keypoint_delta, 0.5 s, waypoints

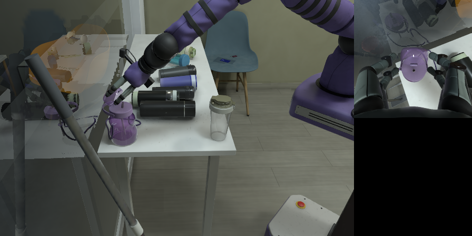R -193 449 830, -65 72 24, 34 0 94, 67, tips 19 -41 147, 18 42 147, -18 41 147, -18 -42 147. Camera 651, 0 56 83, 100 0 0

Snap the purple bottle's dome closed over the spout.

R463508515495497496498498504t500500500i500500500m500500500r500500500
